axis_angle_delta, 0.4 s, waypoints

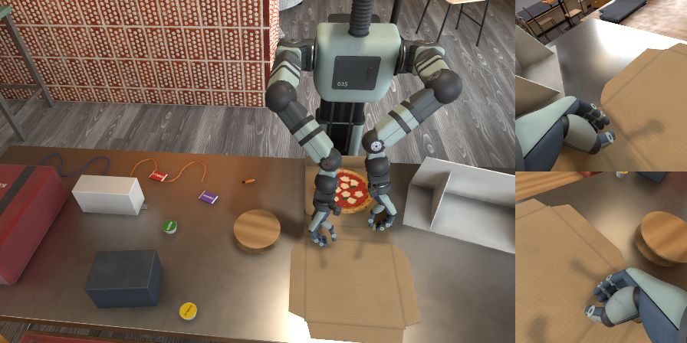R 578 -68 24, 25 57 -78, 19 -82 -54, 18, tips 13 23 105, 17 56 105, 4 53 105, -10 52 101. L 537 69 61, 32 -40 -86, -14 -92 38, 12, tips 13 -28 103, 18 -52 104, 3 -55 105, -10 -56 102. Base. Camera 1273 -178 1016, -70 -10 -71, -11 99 -4

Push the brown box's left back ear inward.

right position: -0.1 0.2 -0.6; rotation: 0.63 0.51 0.59 0.4; gripper: 2.1; thumb: 0.0 -0.1 0.0; index: 0.0 0.0 0.0; middle: 0.0 0.5 0.1; ring: 0.0 0.9 0.2
left position: -3.3 0.0 -0.2; rotation: -0.46 0.76 0.46 0.1; gripper: 2.0; thumb: 0.0 0.6 0.1; index: 0.0 -0.3 0.1; middle: 0.0 -0.1 0.0; ring: 0.0 0.0 0.0
base: 0.0 0.0 0.0
